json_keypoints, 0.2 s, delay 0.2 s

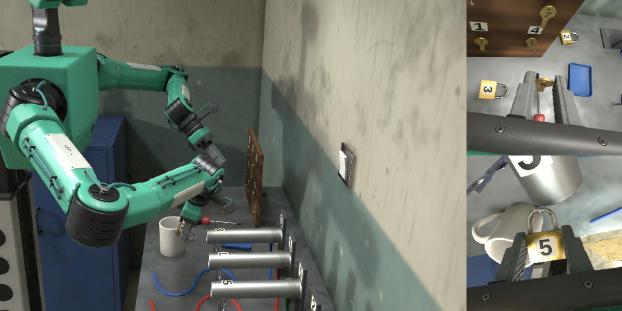R 449 -192 939, -23 28 -93, -21 -95 -23, 39. L 539 109 1027, 66 -25 -70, -18 -97 18, 21. Base. Camera 523 -1419 1622, 3 94 -35, 100 -2 4
{"right": {"points": [477.5, -225.5, 1051.1, 455.8, -164.1, 946.1, 443.1, -220.3, 932.5]}, "left": {"points": [459.1, 139.5, 1112.0, 535.1, 89.5, 1031.1, 542.4, 128.9, 1023.9]}, "base": [0.0, 0.0, 0.000]}

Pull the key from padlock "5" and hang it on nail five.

{"right": {"points": [420.3, -227.7, 1002.8, 434.5, -190.5, 886.9, 437.2, -239.4, 882.0]}, "left": {"points": [483.7, 231.5, 1052.9, 565.5, 208.3, 967.7, 565.6, 228.1, 964.7]}}
